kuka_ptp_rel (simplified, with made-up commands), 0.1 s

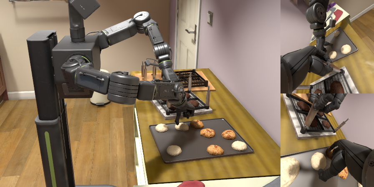R joints 102 55 -118 111 82 -34 13, 511 -161 904, 0 0 -100, 69 73 0, 43, tips 12 1 99, 12 77 100, 5 37 62, -8 34 56, -18 32 50. L joints 112 24 -112 110 91 -37 23, 455 -54 988, 0 0 -100, -42 91 0, 10, tips 13 -29 104, 20 -50 105, 5 -52 105, -9 -35 47, -18 -35 42. Torso joints 689. Camera 319 -1362 1551, 0 92 -39, 100 -1 -1

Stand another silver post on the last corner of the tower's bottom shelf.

R: GRIP(42.5)
L: PTP_REL {A1 -0.49, A2 0.67, A3 -0.26, A4 0.58, A5 -1.20, A6 1.14, A7 0.56}
L: GRIP(0.0)
